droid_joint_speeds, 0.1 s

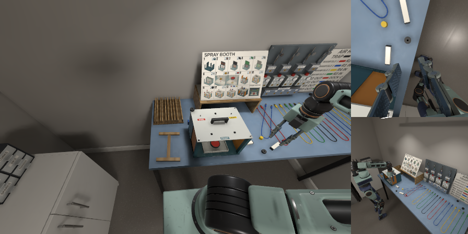R joints 109 61 81 103 -62 76 50, 292 -402 192, 0 2 -100, -88 -47 -1, 41. Torso joints 434. Base. Head -5 49. Camera -2 129 728, 66 -5 -75, -8 -100 0

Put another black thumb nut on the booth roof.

[-0.20, 0.34, -0.37, -0.07, -0.43, -0.25, 0.03, 0.70, 0.004, 0.000, 0.000, 0.00, 0.00, 0.00]
